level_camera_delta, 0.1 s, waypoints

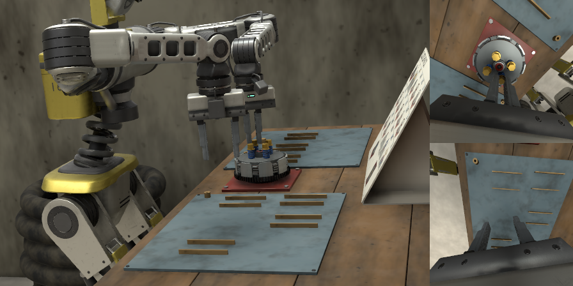R -22 334 1393, 0 100 0, 100 0 1, 50. L 56 373 1666, 0 100 0, -100 0 -5, 12. Base. Camera 471, -2 22 98, 99 10 0

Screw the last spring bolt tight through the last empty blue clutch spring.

R501499500500500500500 L500500500500499500507 B500500500
